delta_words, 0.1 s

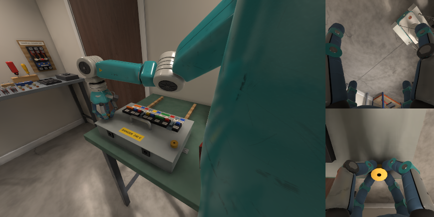R -255 278 416, 0 100 0, -96 0 -29, 21, tips 0 -15 123, 14 0 123, 0 19 124, -20 0 123. L -470 -82 -70, 0 100 0, 50 0 87, 126, tips 0 73 123, 73 0 123, 0 -73 123, -73 0 123. Base. Head -60 30. Camera 366, 0 50 87, 100 0 0

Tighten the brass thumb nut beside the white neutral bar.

R left 2 away 2 tipaway 0 open 5t500497500i501500499m500503500r496500500 L right 0t500500500 B500500500 E500500
